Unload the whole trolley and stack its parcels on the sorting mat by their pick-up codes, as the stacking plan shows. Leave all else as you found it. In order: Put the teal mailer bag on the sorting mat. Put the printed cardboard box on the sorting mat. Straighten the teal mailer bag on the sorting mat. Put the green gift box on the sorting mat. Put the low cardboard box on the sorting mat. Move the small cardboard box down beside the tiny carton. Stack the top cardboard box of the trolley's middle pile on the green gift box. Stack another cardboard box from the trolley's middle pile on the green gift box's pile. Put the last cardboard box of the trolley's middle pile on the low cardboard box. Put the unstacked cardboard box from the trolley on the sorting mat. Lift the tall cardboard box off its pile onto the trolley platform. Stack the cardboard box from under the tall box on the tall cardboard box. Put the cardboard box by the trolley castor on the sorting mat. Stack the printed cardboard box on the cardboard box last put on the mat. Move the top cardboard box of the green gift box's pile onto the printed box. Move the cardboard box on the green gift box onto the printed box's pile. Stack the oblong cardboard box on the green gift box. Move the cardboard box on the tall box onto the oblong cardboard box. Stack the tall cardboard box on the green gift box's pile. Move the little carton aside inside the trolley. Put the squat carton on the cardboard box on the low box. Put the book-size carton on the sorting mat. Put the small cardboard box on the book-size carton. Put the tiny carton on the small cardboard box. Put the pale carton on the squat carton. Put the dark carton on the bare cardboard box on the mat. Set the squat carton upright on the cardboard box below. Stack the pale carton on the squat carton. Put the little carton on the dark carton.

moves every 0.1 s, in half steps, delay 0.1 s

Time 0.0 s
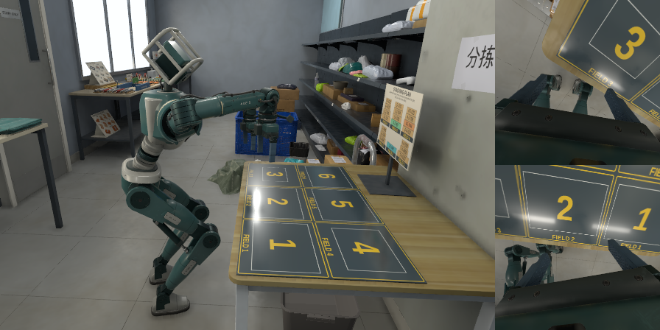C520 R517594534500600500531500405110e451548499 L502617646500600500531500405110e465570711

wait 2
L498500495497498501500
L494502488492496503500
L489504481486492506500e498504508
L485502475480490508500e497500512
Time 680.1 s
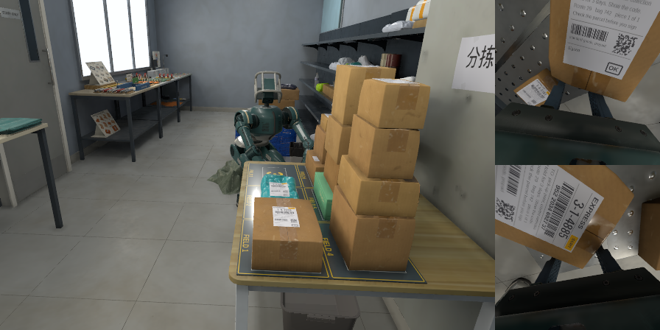C520 R559773762495600499491499400063e509663775 L603772781516598490435518574044e621665835

R522408510504490495500e480434464 L472404480497500505500
R522402510e480434468 L472400480497498505500
R522400510502490496504 L474398481
R521402512 L474400481496498505500
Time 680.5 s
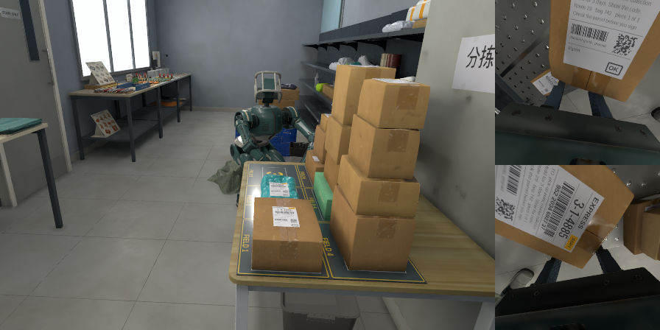C520 R559754760495600499492498400062e503649767 L602753780516598491434518573044e630651833

R520404510504490495500 L474400481496496505500e520436494
R520400510504490495500 L476398480e513434491
R521402512 L478400481497496505500
R520402510503490495500e486442491 L478398481
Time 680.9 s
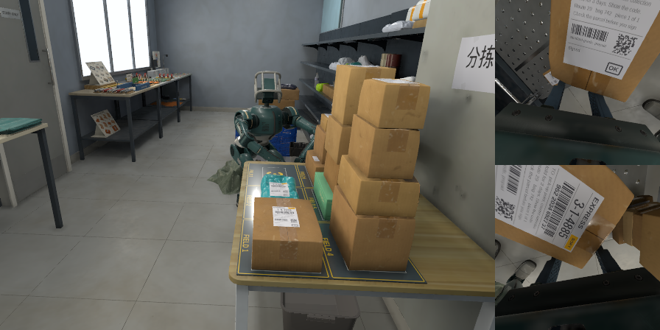C520 R558734758495600499494498400062e497637764 L602733779516598491433518572044e635638833

R517404510 L476396480496496503500
R517402510502490496500 L477398482496494503500
R518400509504490497500e499472497 L478398481e502442501
R518402509504490497500e493448501 L480398482496494505500e496440498
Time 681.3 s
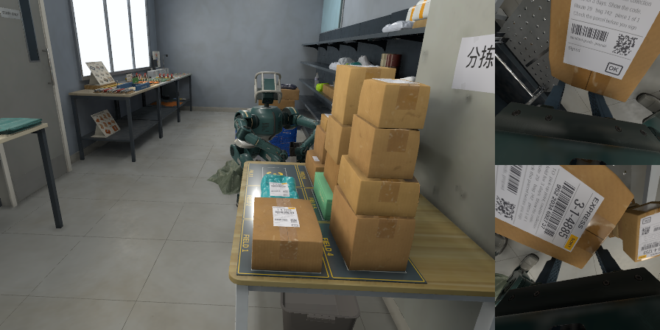C520 R558713756495600499496499400062e492627763 L601713778516598491432517571044e638627835

R517404510503490495500 L478398481
R517400510502490496500 L480396482496494503500
R515402510502490496504 L480398482
R518402509502488496500 L480398482496494505500
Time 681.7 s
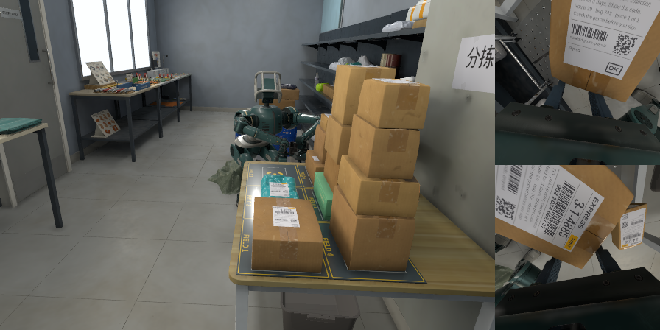C520 R558696754495600499497499400062e489618764 L601695777516598492431517570044e639619836

R517402510e500452509 L481398480
R514402511e502452510 L480398482496494503500
R515402510502488496500e504456511 L480398482496492503500
R516404508 L482398482
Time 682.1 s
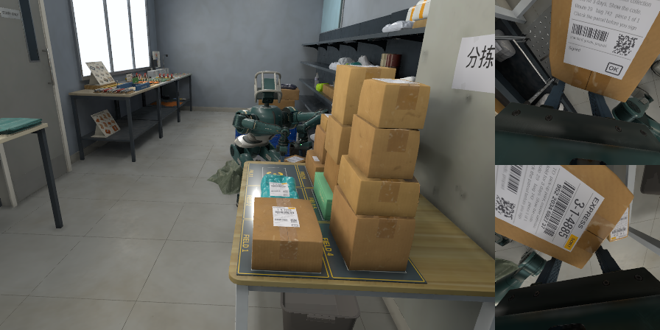C520 R558673752495600499499499400061e486607766 L600672776516598492430517569045e638607838

R518404509502488496500 L482400482e478452500
R515402510 L481398484496492503500e473450500
R515400510501488498500 L482400482e471454500
R515402510 L482402482496492503500
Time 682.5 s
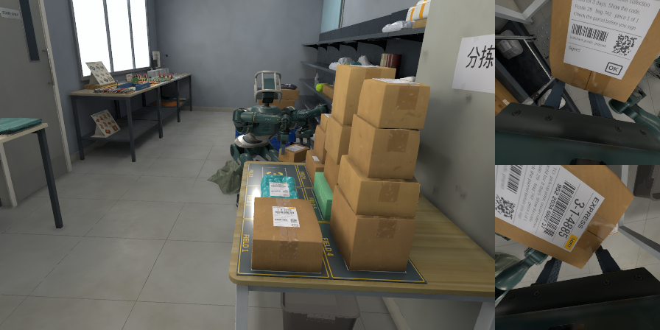C520 R558656750496600500501500400061e486601767 L600654775516598492429517568045e636600839

R517404510499488497500 L484402483
R516414512 L483410485
R516424512502488496504e521466517 L483422485496494503500
R515442514 L482442487496492503500
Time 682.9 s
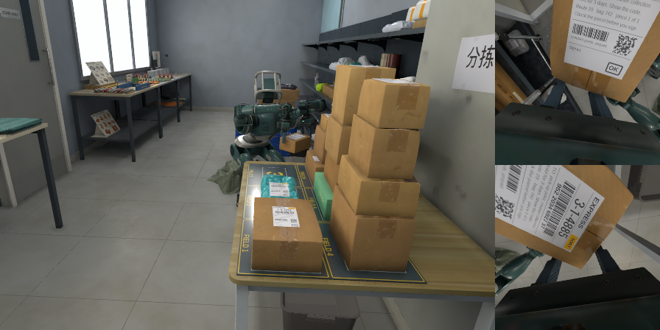C520 R558634748495600499503500400061e490593771 L599633773516598492428517567045e630591840

R516458517 L484460488
R516476517 L484478488
hold
L485496490
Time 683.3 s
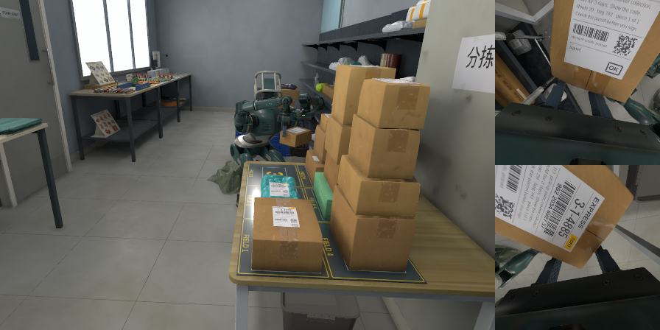C520 R557628747495600500503500400061e491591772 L599626773516598492427517566044e628589839

hold
hold
B499497502
B497494506
B495489511
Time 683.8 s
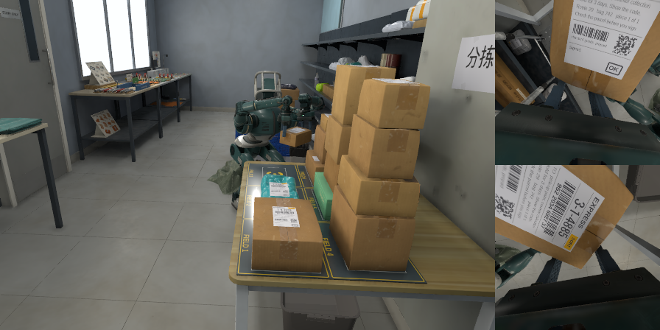C520 R557628747496600500504500400061e490591772 L598626773516598493426517565044e627589840

B493485516
B492481520
B490478523
B489474526
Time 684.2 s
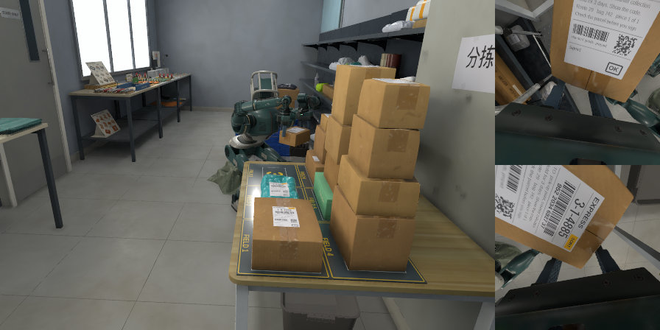C520 R556628748495600500510500400060e488591769 L596626777516598493423517561044e621589845

B487470530
B486468533
B485466535
B485464537
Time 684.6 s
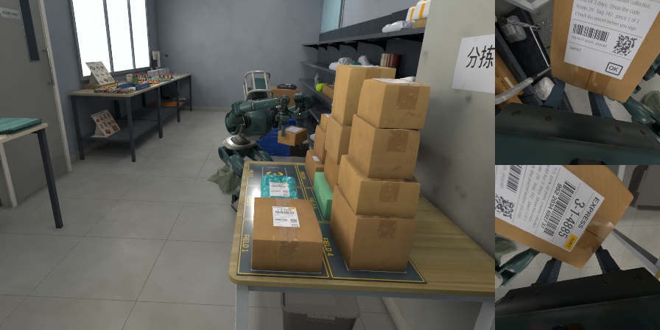C520 R554628750496600499520500402060e484591763 L591626782517598495417517553044e609589852

B485463537
B484462539
B484462539
B484462539
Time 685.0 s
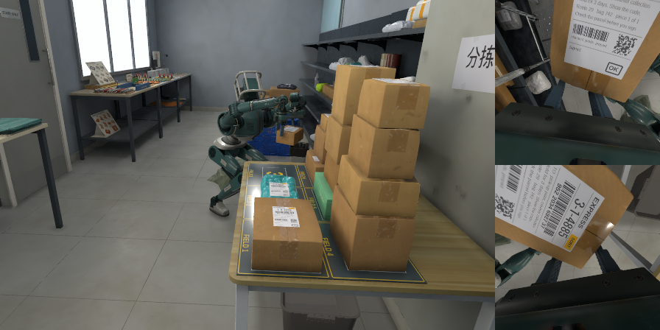C520 R551628751496600499531500405060e480591756 L584626787517598497411517543044e593589859

B484463537
B485464537
B486466535
R511494523501490498500 B487469532
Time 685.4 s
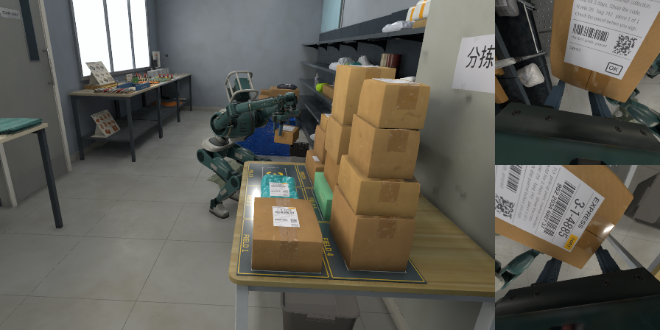C520 R548628752496600498540500408060e478591751 L577626791518598499408517534044e582589863

R508494524 B487471530
B488474527
B490478523
B492481519
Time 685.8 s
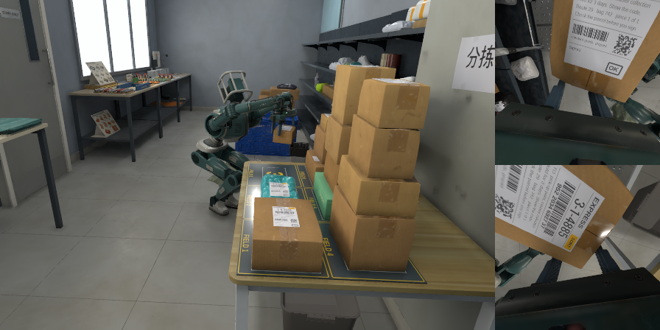C520 R546627752496600497549500413061e476591744 L571626794518598501405517525044e567589867

B494485515
B495489511
B497494506
hold
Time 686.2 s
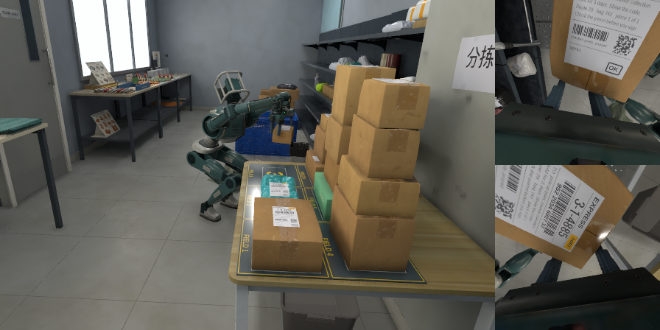C520 R545627752496600497552500415061e475591742 L569626795518598501404517522044e562589867

B501499500
B502496500
B503492500
B503490500
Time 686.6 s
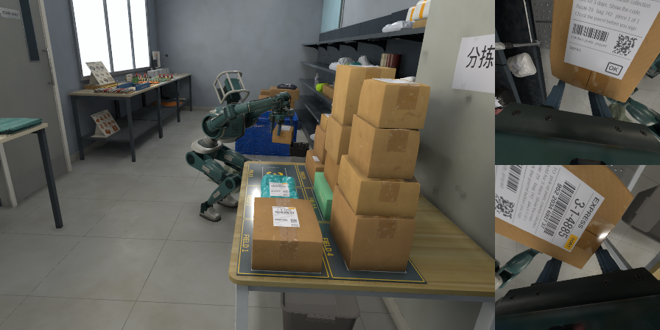C520 R545627751496600497552500415061e475591741 L569626794518598501404517522044e562589867

B504488500
B506485500
B507482500
B507480500
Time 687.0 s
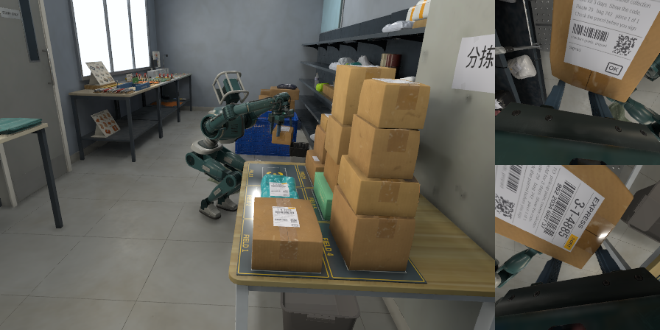C520 R544627745496600497552500415061e474591735 L567626788518598501404517522044e560589861

B508478500
B509476501
B510474501
B511471500
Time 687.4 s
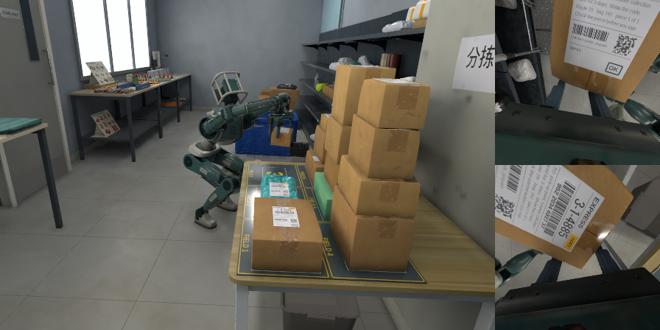C520 R542627735496600497552500415061e472591725 L565626778518598501404517522044e558589851

B512469500
B512469500
B512467500
B513466500
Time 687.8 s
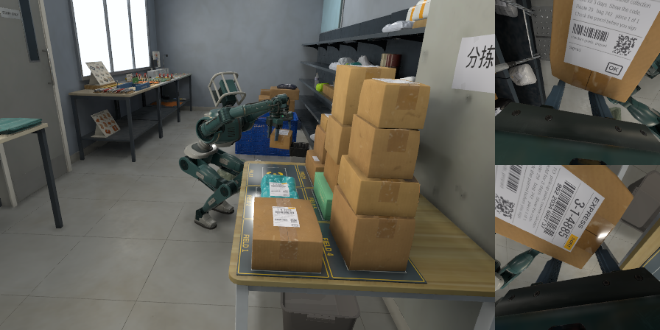C520 R538627719496600497552500415061e468591708 L562626761518598501404517522044e555589834

B514464500
B514463500
B514462500
B514462500
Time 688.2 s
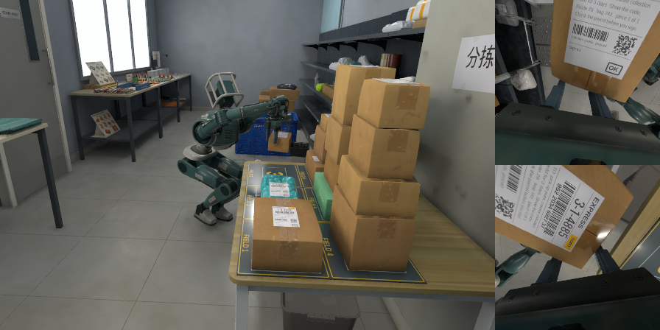C520 R535627701496600497552500415061e465591691 L558626744518598501404517522044e551589817

B515461500
B515461500
B515460500
B515460500
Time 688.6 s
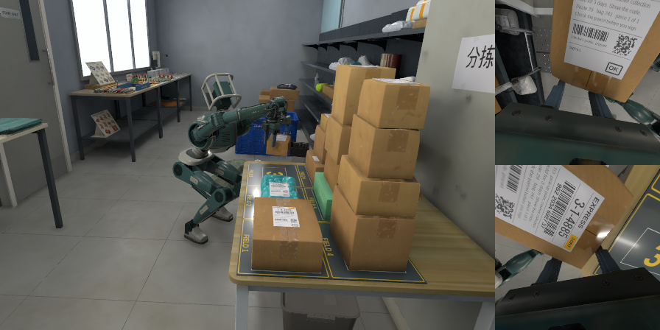C520 R531627683496600497552500415061e461591673 L555626726518598501404517522044e547589799

B515460500
B515461501
B515461501
B514463500
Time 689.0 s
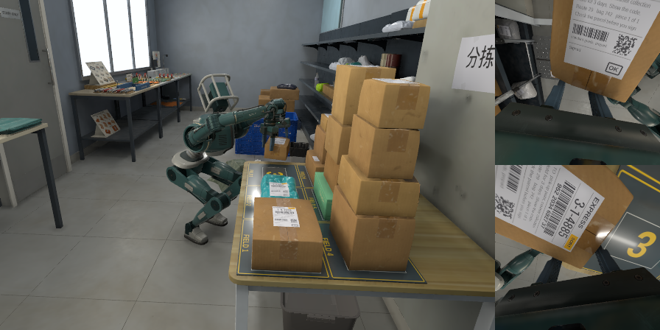C520 R528628665496600497552500415061e457591654 L551626708518598501404517521044e544589781

B514464500
B513465500
B513465500
B513467500
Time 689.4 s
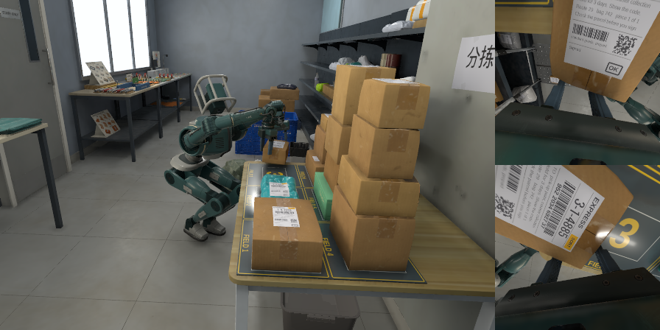C520 R524627649496600497552500415061e454591638 L547626692518598501404517521044e540589764

B512469500
B511471500
B510472500
B510474500
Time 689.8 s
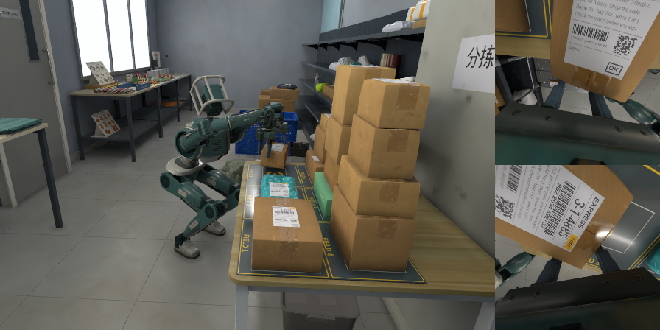C520 R522627637496600497552500415061e452591627 L545626679518598501404517521044e538589754

B509476500
B508478500
B507481500
B507483500
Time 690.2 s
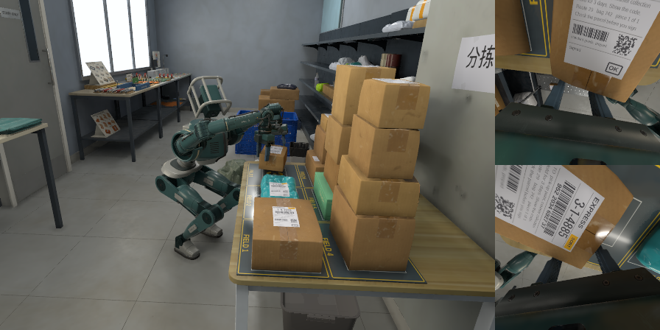C520 R519628625496600497552500415061e449591614 L543626668518598501404517521044e535589740

B506486500
B504489500
B503491500
B502493500
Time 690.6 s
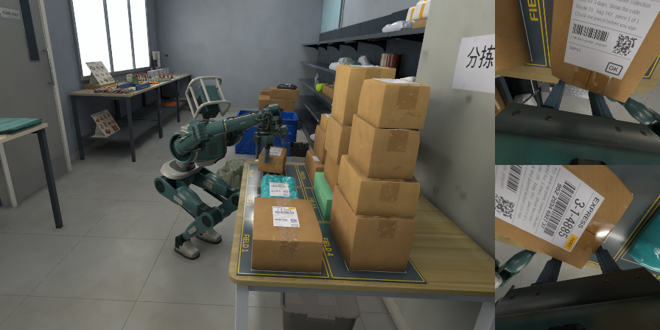C520 R518627619496600497552500415061e448591609 L541626662518598501404517521044e534589735

B502496500
hold
hold
hold
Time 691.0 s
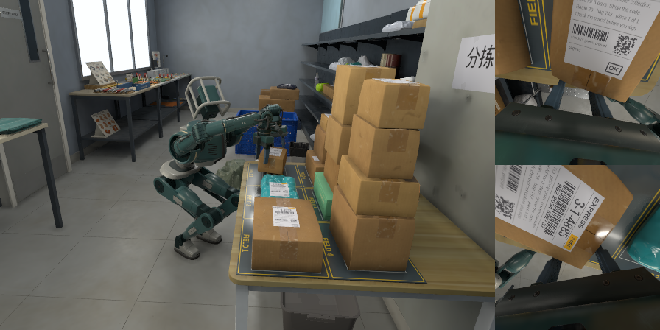C520 R518627618496600497552500415061e448591607 L541626661518598501404517521044e534589734

hold
R509496513501486498500 L490496475496490500500
R515496501502482496500 L490498466496486500500
R520500485504476497500 L489500455496482500500
R525502476503472499500 L488504447496478500500
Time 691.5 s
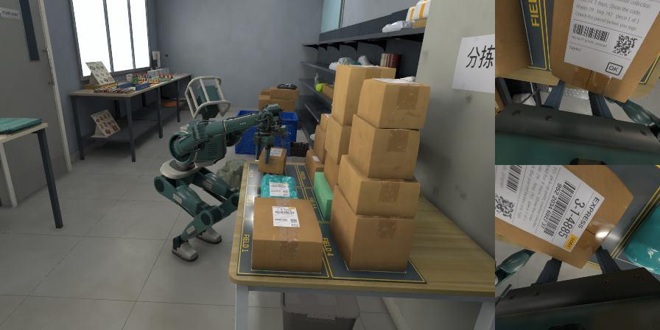C520 R519628616497600497555500416060e448591607 L541626659518598502403517518044e533589732

R526504477501472498500 L488506447498476499500
R525508485501474498504 L489512453498478499500
R516514503 L491518464496486500500
R510518516503486499500 L492522474494490499500
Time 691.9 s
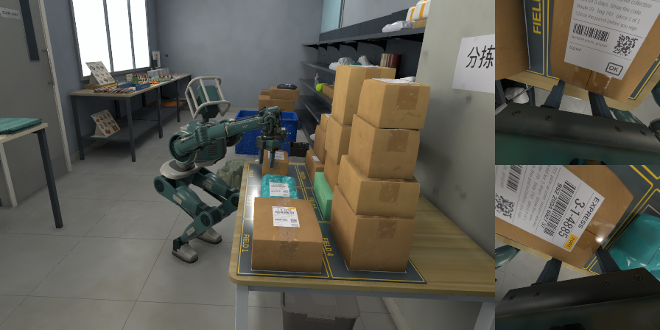C520 R523630605497600497566500424060e452595608 L540629651517598505402517505044e529592722

R507516523 L494518480
R505514527 L493516481
R504510529503490499500 L494512484
R507512528 L497510483
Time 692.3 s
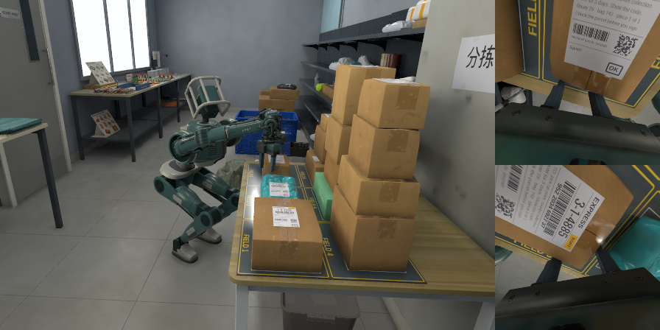C520 R523634604498600496566498425060e451596606 L539632651518598504402518504044e530593722

L497508483497494501500
hold
hold
R503508521504490502512 L499508488497494501540
R499508515 L500508496497494501540
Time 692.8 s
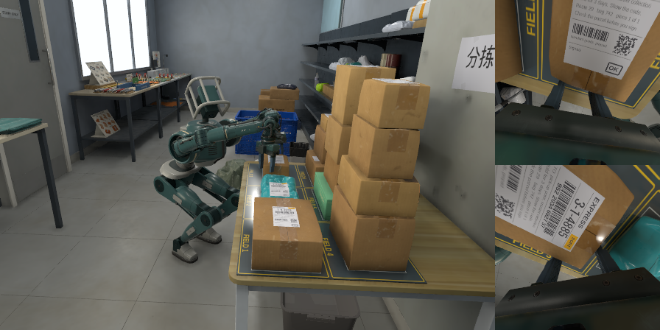C520 R523634604498600496567498425062e451596606 L539632651518598504402518504045e530593723

R494508499e493498497 L499508506500496500540
R486508489e490498493 L500504513501496498540
R483504481e485500490 L504498520501496498540
R486498482 L503496517500498500533
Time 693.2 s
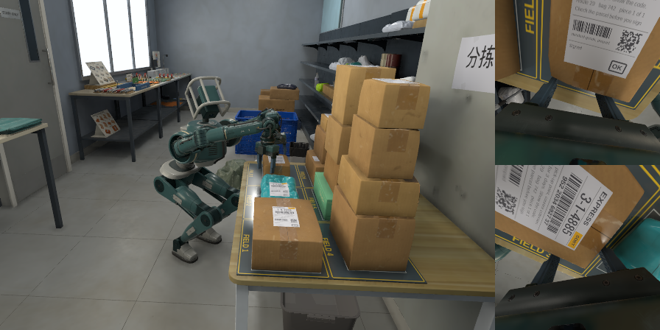C520 R522635604498600497569499428072e449596605 L539634652517598503402517503077e531593724

R492484489 L502484510
R497468496 L500468504e490480502
R497448501 L500452504500498500500
R493436505 L498446508500494500500
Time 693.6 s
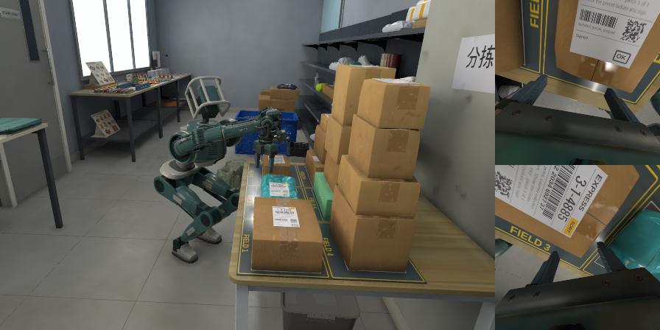C520 R520631601498600497570500428072e448595605 L540630654517598503402517502110e531591726

R485436513 L496454518497488501500
R478444523e485466513 L492472530497482501500
R467458531e467458509 L488500543499474502500
R458474537e454460502 L486524553496468503500
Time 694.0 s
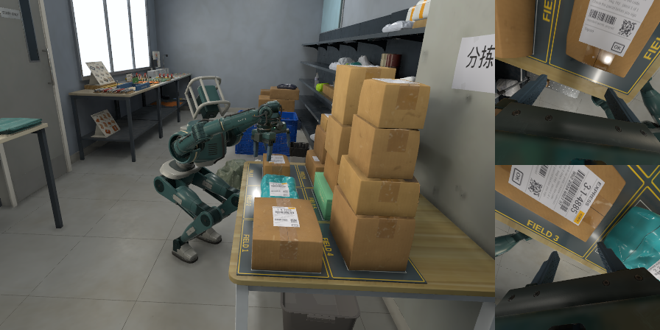C520 R516617605498600497570500428072e445586609 L538621660517599504402517491110e531587731

R452484539e451472496 L485538559496466503500
R452484544e455482492 L484542561496464503500
R451486543e460488492 L482546560496462503500
R452486544e459482498 L484544561497462505500e518506560
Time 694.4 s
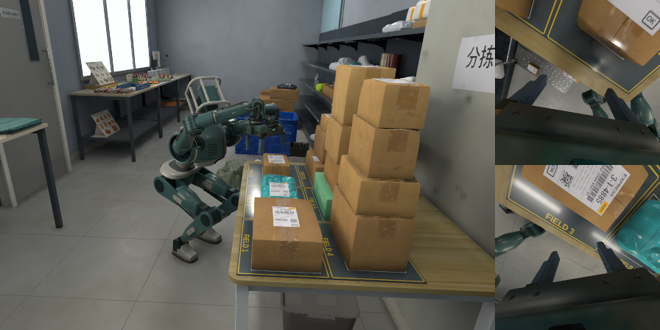C520 R506613614498600497570499428072e435582607 L535629673514599505408515464110e538588745

R452486544e457476506 L484544561497464505500
R452484544e460478505 L482542560496464503500
R451484543e464486501 L484546561496462503500
R453484542e469490500 L485546559496462503500
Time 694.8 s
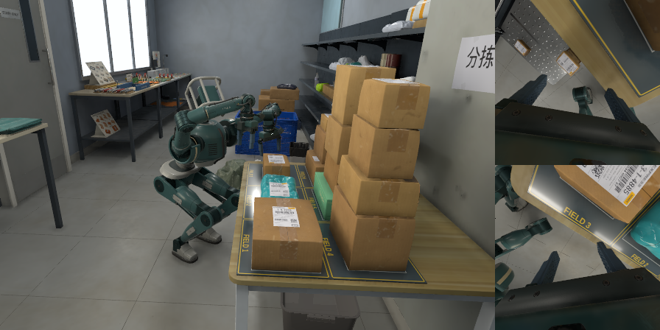C520 R496610624498600497570499428072e426577608 L531639686510599505421511440110e541590758

R461484535e475492501 L489546555496464503500
R471484524e483492503 L495548551498464504500
R487482505e494494504 L508552544497462505500
R503480490e505496507 L518558537496462503500
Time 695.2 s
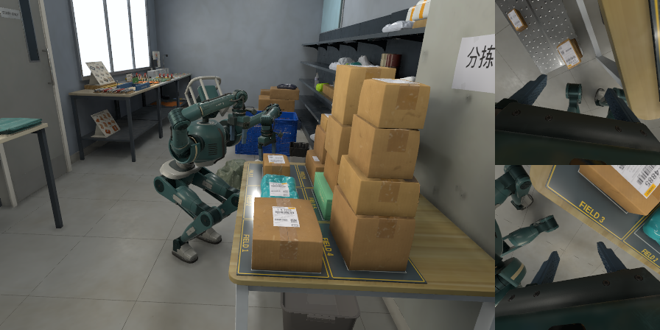C520 R488606630498600497570499428072e421576608 L530650698507600505441508420110e543595770

R518480476e516496508 L525560530496464503500
R527478466e524496509 L532562526496464503500
R532480462e524490514 L535564524496464503500
R532480462e524484520 L535566524496464503500
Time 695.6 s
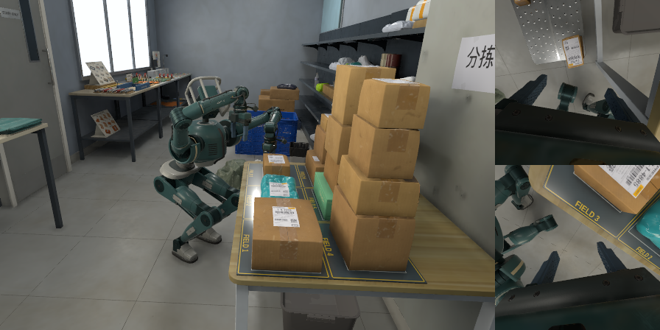C520 R491602626498600498570500428072e424575610 L535661703504600503462504407110e544600776

R531480464500500500500e526488519 L533564523496464503500
R531484464e530496512 L533566523497466501500
R525504470e521506501 L529572518497472501500
R518528476e511512492 L522580515497476501500
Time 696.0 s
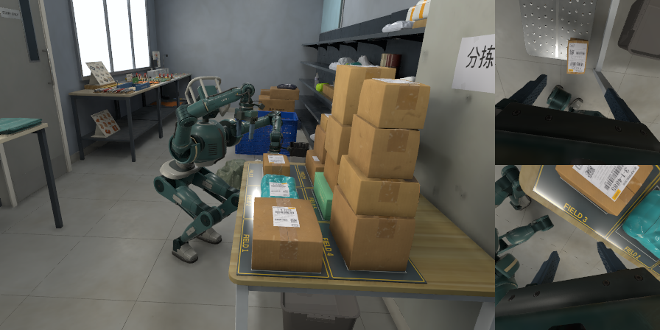C520 R499598617497600498570500428072e431573613 L543678709501600501491501400110e546609782

R512558484e496520480 L514588509498486499500
R506578492e487526472 L506594505498494499500
R504594497e485532466 L503602504
R500602500e484534468 L502604501500498500500
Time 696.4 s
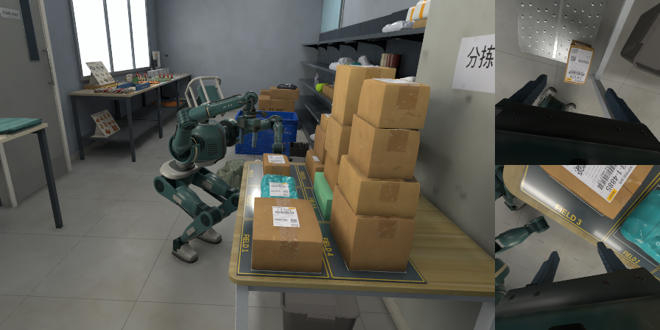C520 R501611614497600497570500428072e430579608 L546698711500600500501500400110e548618780

R499596502e486530473 L498594499
R500582500 L499582502
R500558500 L500560500
R500540500 L500540500
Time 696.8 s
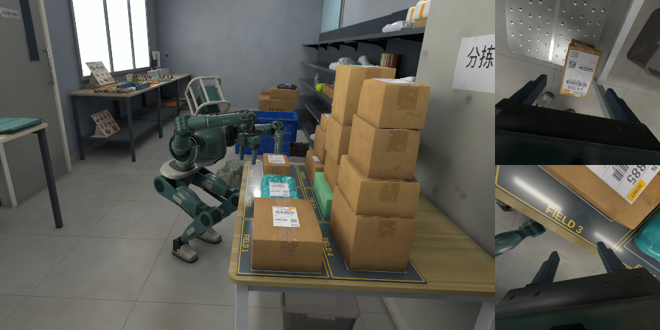C520 R501631614497600497570500428072e428585603 L546717711500600500502500400110e549626776

R500518500 L500518500
R500506500
L500500500
R500500500
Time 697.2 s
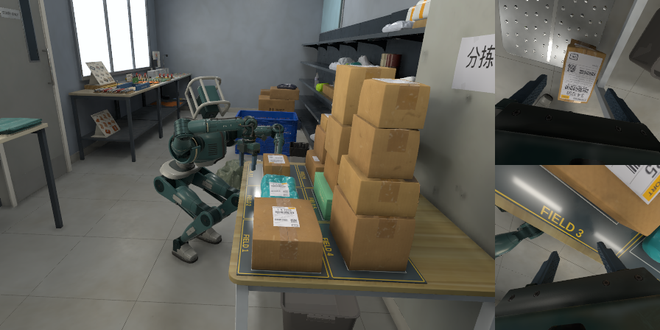C520 R501635614498600497570500428072e428586602 L546721711500600500502500400110e550628775

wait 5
L496514498
L494530495
L489548495
L489560495e502526472
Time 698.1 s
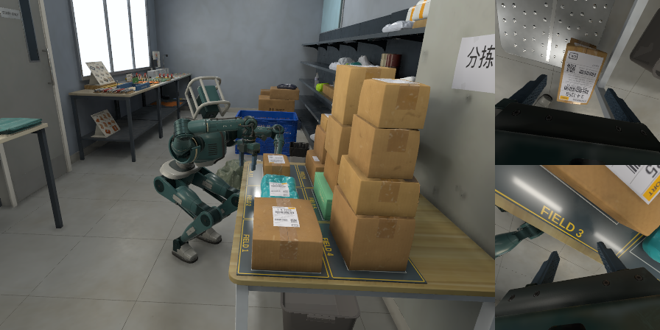C520 R501635614498600497570500428072e428586602 L545725710500600500502500400110e550631773

L491566496500502500500e500534471
R501500498 L495564497e496548485
L496554500e494550495
L498538499e495534497
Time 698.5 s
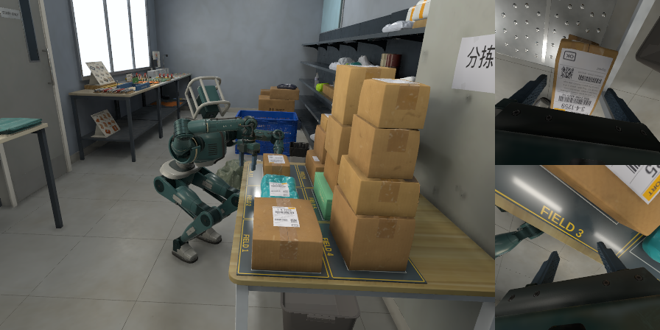C520 R501635613498600497570500428072e428586602 L543738709500600500501500400110e550638769

L500524500
L500514500
L500506500
hold
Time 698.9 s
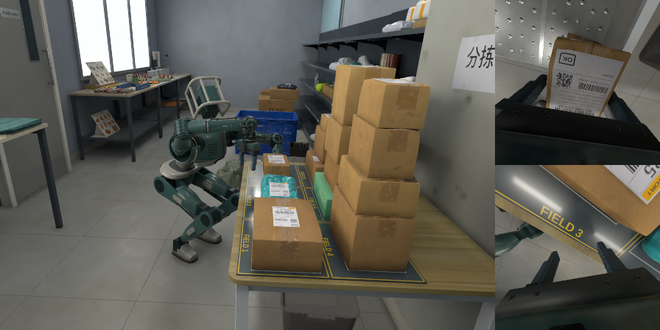C520 R501635613498600497570500428072e428586602 L543744709500600500501500400110e549643768

hold
R500500500500500500528 L500500500500500500493
hold
L500500500500500500493
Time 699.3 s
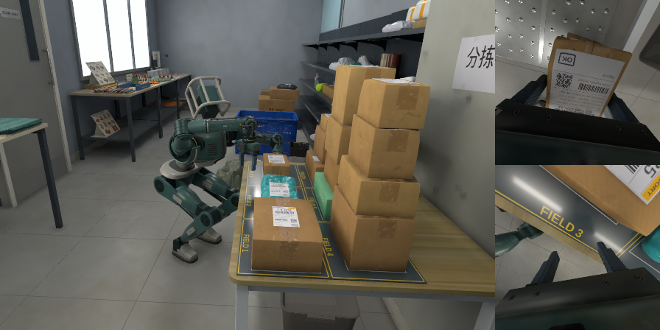C520 R501635613498600497570500428082e428586602 L543744709500600500501500400103e549643768

L500500500500500500493
L500500500500500500493
L500500500500500500493
L500500500500500500493
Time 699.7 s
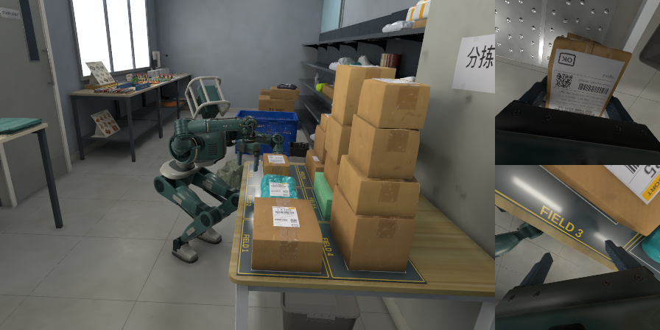C520 R501635613498600497570500428100e428586602 L543744709500600500501500400089e549643768

L500500500500500500493
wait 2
L500500500500500500493
L500496500500500500504
L500492500
L500482500
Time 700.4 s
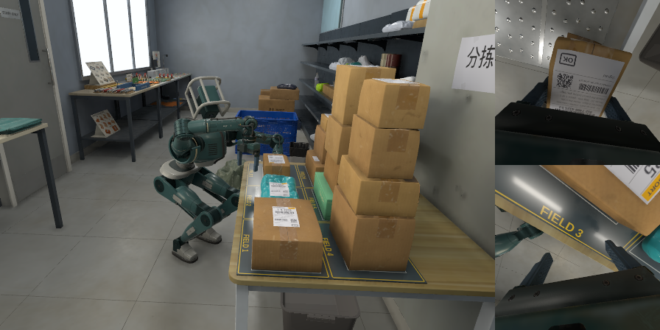C520 R501635613498600497570500428100e428586602 L543744709500600500501500400087e549643768

L500474500
L503468499
L501466498
L500468500
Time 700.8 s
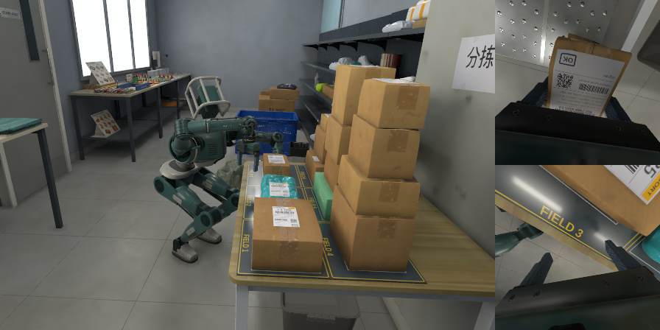C520 R501635613498600497570500428100e428586602 L543739709500600500501500400087e549640770

L500476500
L500488500
hold
hold
